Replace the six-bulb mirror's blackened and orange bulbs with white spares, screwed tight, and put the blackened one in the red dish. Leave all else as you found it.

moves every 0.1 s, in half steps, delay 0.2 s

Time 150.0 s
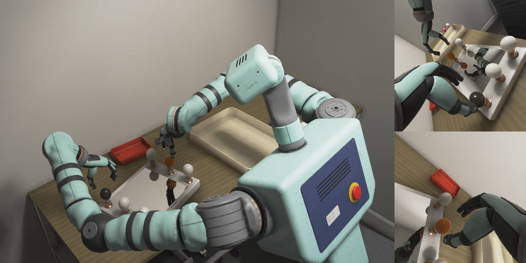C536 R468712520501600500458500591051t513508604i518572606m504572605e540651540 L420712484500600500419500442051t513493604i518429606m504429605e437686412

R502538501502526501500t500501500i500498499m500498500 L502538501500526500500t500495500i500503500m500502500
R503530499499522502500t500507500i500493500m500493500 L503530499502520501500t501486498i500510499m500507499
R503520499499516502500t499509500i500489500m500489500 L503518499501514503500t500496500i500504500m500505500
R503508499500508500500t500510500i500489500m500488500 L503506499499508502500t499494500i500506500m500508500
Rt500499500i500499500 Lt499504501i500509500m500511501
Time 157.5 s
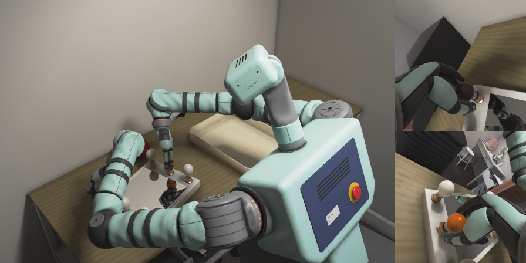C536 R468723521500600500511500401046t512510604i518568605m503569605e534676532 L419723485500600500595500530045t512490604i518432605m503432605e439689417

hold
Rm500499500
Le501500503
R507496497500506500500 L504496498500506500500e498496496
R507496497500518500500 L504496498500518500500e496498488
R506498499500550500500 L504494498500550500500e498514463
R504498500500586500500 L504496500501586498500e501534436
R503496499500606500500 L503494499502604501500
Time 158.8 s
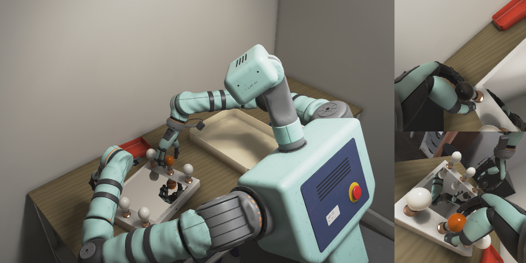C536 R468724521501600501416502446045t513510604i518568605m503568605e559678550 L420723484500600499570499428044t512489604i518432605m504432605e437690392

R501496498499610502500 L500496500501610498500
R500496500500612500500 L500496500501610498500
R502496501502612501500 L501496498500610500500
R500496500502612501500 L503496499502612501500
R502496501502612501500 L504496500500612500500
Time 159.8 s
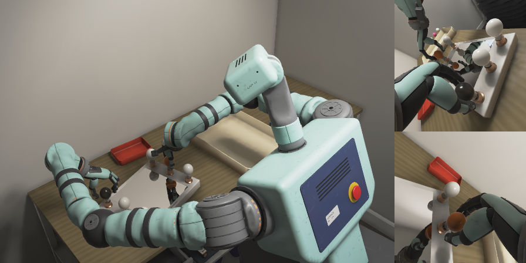C536 R468724521499600500477500597037t513514604i518564605m503564605e537669537 L420723484501600501409501459037t512486604i518436606m504436605e438684418

R503496499498452499500t500501499i499498499m501500499 L504496498499450502500t501497499i499503499m500498500
R504498498498414499500t500506498i499495499m501499499 L503496499499412502500t502491498i499505498m500499499
R504498498500394500500t500510497i500491498m501497498e573534549 L501496498500392500500t503487497i499508498m500500499e499532409
R504496498499388502500t500511497i500490498 L501496498502388501500i500507498m500502499
R504496498499388502500m500495498 L503496499502388501500t503487497i500510498m500504499
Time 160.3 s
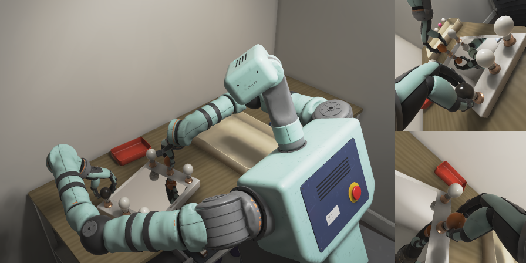C536 R468723521501600500448501585030t513519605i517562605m503560605e543673542 L420723484500600499426499432030t511483605i518440606m504440605e437687408

R502496497499388502500t501509498 L504496498503388499500
R502496497497388501500 L504496498503388499500m500504499
R504496498497390501500 L504496498503390499500
R504494498497390501500 L503496499502390501500e501510524
R504494498497390501500 L503494499500390500500
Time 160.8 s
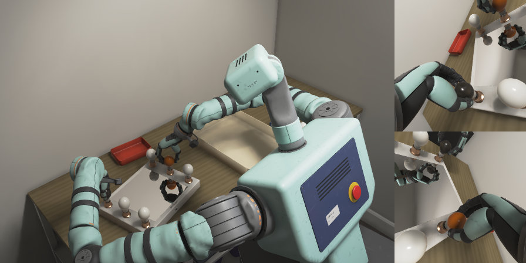C536 R468724521501600501400501497028t511520604i518562605m503560605e559676551 L420723484500600499522499402029t512481604i519440606m504440605e437687390

R502496497497390501500 L503494499500388500500
R502494497497388501500 L503496499499388502500
R505494496498388499500 L504496498499388502500
R505494496498392499500t502508499i500492499m501496499 L504494500499392502500t501490498i499509498e508486595
R505494496500420500500t501503500i500497500m500498500 L504494500499420502500t500496499i499504499m500501499e499464571
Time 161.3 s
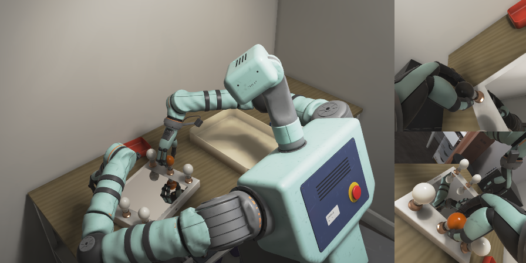C536 R468723521500600501451501413028t511520604i518562605m503560605e550680545 L420723484501600500595499470028t513481604i519440606m504440605e437689402

R505494496500456500500t501500500i500501500m500501500 L503494499498456503500t500501500i500499500m500499500e497460541
R507494497500488500500t500500499i500502500m500502500e480504475 L503494499499488502500m500498500
R507496497500510500500t500499500i500503500m500503500 L504494498500512500500t501501500i500498500m500498500
R506498499501548498500t500499500i500503500m500503500 L506496499500550500500t501502500i500497500m500497500
R503496499501588498500t501496500i500505500m500505500 L503496499500586500500t500504500i500495500m500495500
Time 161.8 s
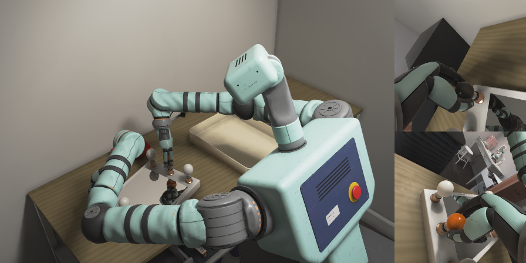C536 R468723521500600500509500400032t511517604i518563605m503560605e535677532 L420723484500600500596500528032t512484604i519439606m504439605e437682416

R503496499500606500500t502495500m500506500 L503496499500604500500t500505500i500493499m500494500
R504496500499610502500 L503494499500610500500t500504500
R504496500499612502500m501502500 L501496498502612501500i499498500
R503496499499612502500 L501496498502612501500
R502496497499610502500 L501496498502610501500i499501500
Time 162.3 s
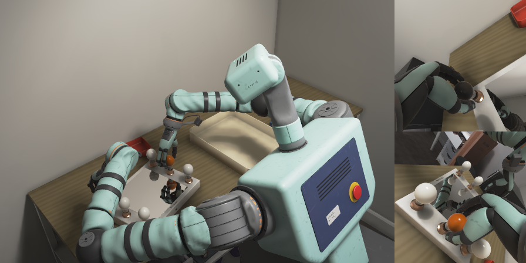C536 R468723521501600501438501422043t512512604i518568605m503567605e553682546 L420723484501600499589499454043t513488604i519431605m503433605e436686399

R502498497499610502500 L500496500501610498500e500504488
R501498498499610502500 L498494499501610498500i500501500
R500496500500610500500 L500496500501610498500
R500494500502612501500 L502494501503610499500
R502496501502612501500 L503496499502612501500
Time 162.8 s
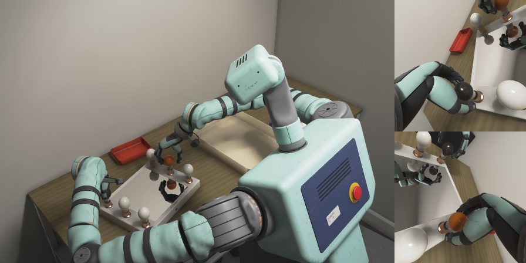C536 R468724521501600500401501515044t512511604i518568605m504568605e559679550 L420723484500600499504499400044t513489604i518432605m504432605e436686390

R502496501503610499500 L503496499500610500500
R503496499501608498500t500502500i500498500m500498500e420468443 L504496500500608500500t500498500i500502500m500501500
R503494499503582499500t500508500i500493500m500493500 L504494500499582502500t500493500i500507500m500507500
R503492499503544499500t500512500i500488500m500488500 L504494500499544502500t500488500i500512500m500511500
R504494498501518498500t500512500i500488500m500488500 L503494499499518502500t500489500i500512500m500511500
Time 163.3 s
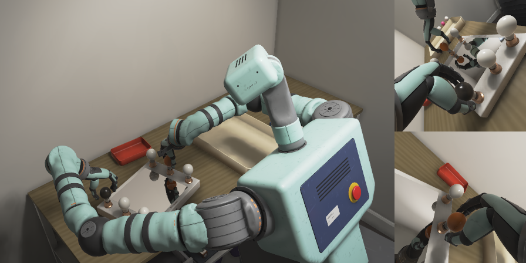C536 R468723521500600499469500595042t513512604i518567605m504567605e538672538 L420723484501600501412501452042t513488604i518433605m504433605e437683416

R503496499t500503500i500498500m500495500 L503496499t500497500i500506500m500506500
Rt501504499i499496499m500501499 Lt500496499i500502499m500498500
Rt501509498i499494498m500500498 Lt500492498i499504498m500498499
Rt501508498 Lt500488497i499506498m500500499
Rt501510498i500492498m500496499
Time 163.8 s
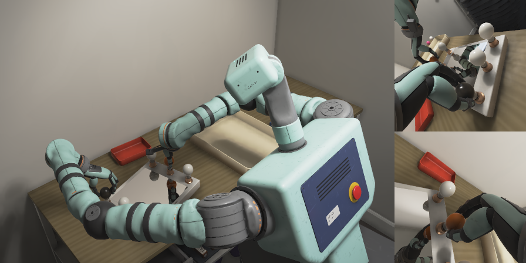C536 R468723521500600500482500598031t513518605i518562606m503560606e536670536 L420723484501600500407501464031t513484605i518440606m503440605e438682419

R503496499499498502500t501509498 L506496499499496502500t500488497i500510498m500504499
R504496498499490502500 L506496499499488502500
R504496498500468500500 L503496499500468500500
R504496498500430500500 L503496499500432500500
R504496498498402499500e567534548 L503494499500402500500
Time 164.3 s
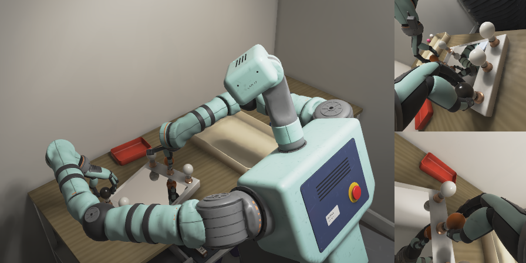C536 R468723521500600500479500598030t513518604i518562605m503560605e537671537 L420723484500600500408500460029t513482604i518440605m503440605e437683417

R503496499500392500500t500510498i499489498m500496499 L503494499502390501500
R504496498499388502500t500511498m500495499 L501496498502390501500
R504496498499388502500t500512498i500488498 L501496498502390501500
R504498498497390501500 L501496498502390501500e502492461
R504498498498390499500m501494498 L502496497503390499500
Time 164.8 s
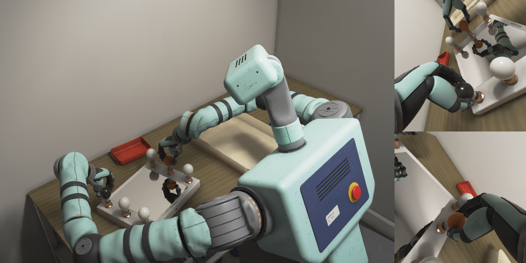C536 R468723521501600500408501538029t513520604i517563606m503560605e557678549 L420723484500600499481499402029t512482604i518441605m503440605e436684392

R503496499497388501500 L504496498501390498500
R503496499497390501500 L501496498500390500500t503488498
R504496498497390501500 L501496498499388502500
R504496498497388501500 L501496498499388502500
R504496498497388501500 L501496498499390502500
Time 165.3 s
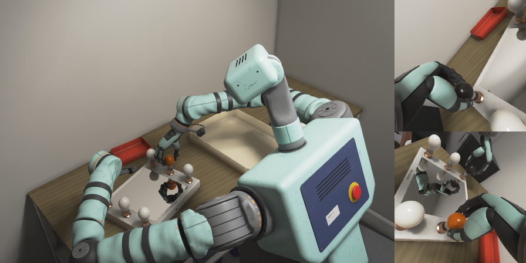C536 R468723521501600501414501448029t512520604i519562606m503560605e558679550 L420723484501600500567499426029t512482604i518440605m503439605e436684392

R505496496500390500500 L504496498497390501500
R505496496500404500500t502507499i499493499m501497500 L504494498497404501500t501493499i499506499m500502500
R504496498500438500500t501502500i500499500m500499500 L503494499499438502500t500499500i500501500m500501500
R505496496500472500500t501500500i500502500m500501500 L503494499499474502500t499501500i500499500m500499500e499474531
R507496497503500499500t500499500i500502500m500502500 L504494498497500501500t500501500i500498500m500498500
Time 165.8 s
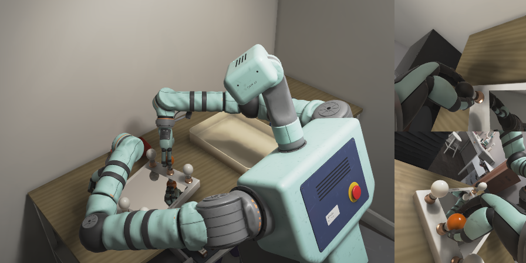C536 R468723521500600500498500400029t510518605i518560606m503560605e538678536 L420723484501600501599499517029t514482604i519440605m503440605e437684413

R504496498501530498500i500503500m500503500 L504496498498528499500t500502500i500498500m500497500
R503498499501570498500t500499500i500503500m500504500 L503496499500568500500t500502500i500497500m500497500
R503496499502598501500t501493500i500507500m500507500 L503496499500598500500t500505500i500494500m500495500
R504496500502610501500t502493500i500505500m500505500e587510561 L503496499500610500500i499495500
R504496500499612502500t502495500i499503500 L501496498502612501500m500497500
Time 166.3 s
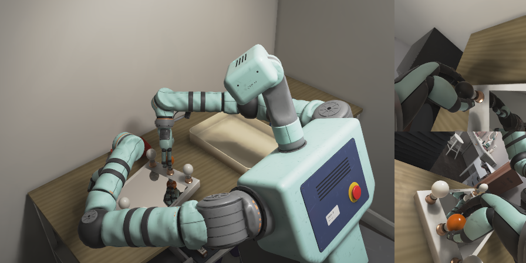C536 R468723521501600500484501401035t510516605i518564606m503563606e541679538 L420723484501600500600499503035t513485605i519437606m503437605e436683410

R503498499499610502500t501499500 L501496498502612501500m500498500
R503496499499610502500 L501496498503610499500
R502496497499610502500 L501496498501610498500
R502498497499610502500m501500500 L500496500501610498500
R500496500501610503500 L500496500503610499500
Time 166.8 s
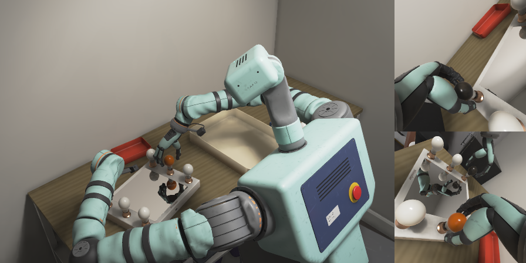C536 R468723521501600501407502464046t512510605i518569606m503568606e559676551 L420723484500600499554499416044t513489605i518432606m503432605e436683390

R500496500501612503500 L500496500503610499500
R502496501502612501500 L500494500500612500500
R502496501501610498500 L502494501500612500500
R502496501501612498500 L504496500500610500500
R503494499503598499500t500504500i500496500m500495500 L504496500500596500500t500495500i500504500m500504500
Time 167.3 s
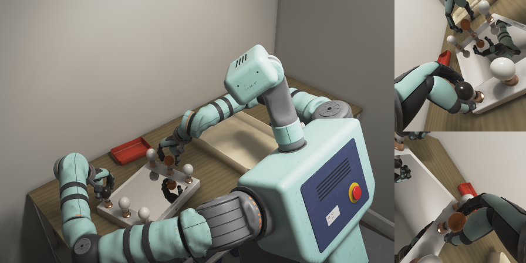C536 R468723521500600499422501562045t512510605i517569606m504568606e550673547 L419723484500600499454500411044t513489605i518432606m503432605e436685398

R503494499503562499500t500510500i500490500m500489500 L504494500499562502500t500490500i500510500m500510500
R503494499503526499500t500511500i500488500m500487500 L506494499499528502500t499488500i500512500m500512500
R504494498500500500500t500512499i500487499m500489499 L504496498499500502500t499489500i500512500m500512500
R504496498500472500500t501502499i500496499m500499499 L503496499499470502500t500497499i500502499m500498500
R504498498498430499500t501507498i500494498m500498498 L501496498499430502500t501492498i500504498m500498499
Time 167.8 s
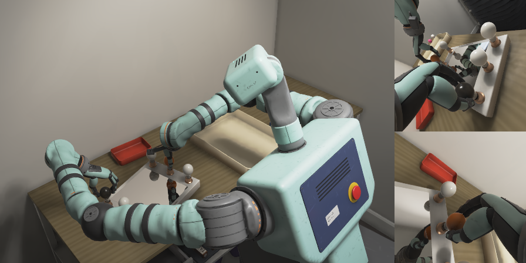C536 R468723521500600500480500598031t512517605i518562606m504560606e536668537 L420723484501600501408501462031t513483605i518439606m503440605e437682418

R502496497498400499500t500511497i500491497m500497498e568536549 L502498497499400502500t502487496i499506497m500500498
R504496498500390500500t500512497i500490497m500495498 L504496498500390500500t502488497
R504496498500388500500 L503494499503390499500t503487497i499510498m500505499
R504494498499388502500 L503494499502388501500
R504494498499388502500t500510498i499489498 L504496498502388501500
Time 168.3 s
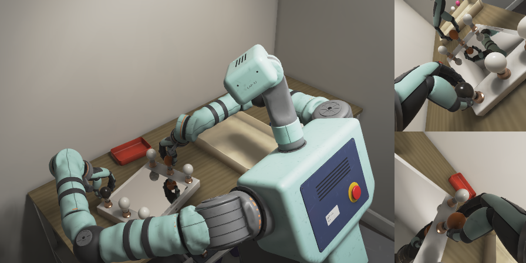C536 R468723521501600500424501565029t513519604i518561605m503560606e549674546 L420723484500600499451499413029t512481604i518439605m503439605e436684399

R504494498499388502500 L504494498503390499500
R504494498497388501500 L504494498503390499500
R503494499497390501500 L503496499500390500500
R503494499497388501500 L503494499500388500500
R504492498497388501500 L503494499501388503500
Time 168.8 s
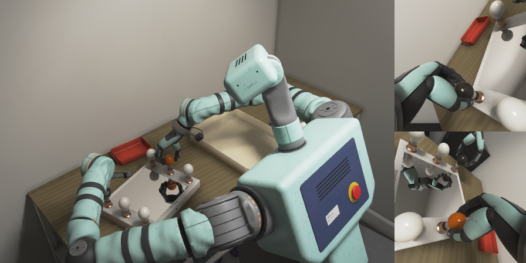C536 R468723521502600501406502467029t512519604i517562605m503561605e559676551 L420723484501600500550499414029t512481604i518439605m503440605e435680389

R504492498497388501500 L503492499499388502500
R502490497499390502500 L503492499499388502500
R505490496499404502500 L503490499498404503500
R505488496500438500500 L503488499498438503500
R504488498500470500500 L503488499499470502500
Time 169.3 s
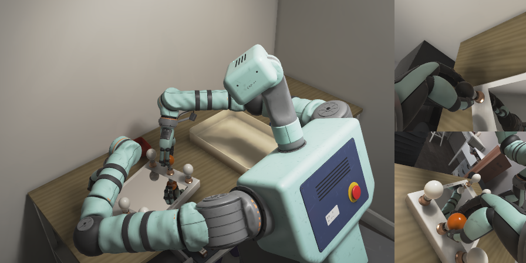C536 R468723521500600500481500402029t512518604i517561605m503560605e542678539 L420723484501600501600499501029t513481604i518439605m503441605e435681409

hold
hold
R507492497502502501500t501511498i500493499m500496499 Lt502489498i499508498m501502499
R507494497502506501500t500504499i500497499m500498499 L504492498500504500500t501495499i500503499m500501499
R506494499500512500500t500499500i500501500m500501500 L504494498500510500500t500501500i500499500m500499500
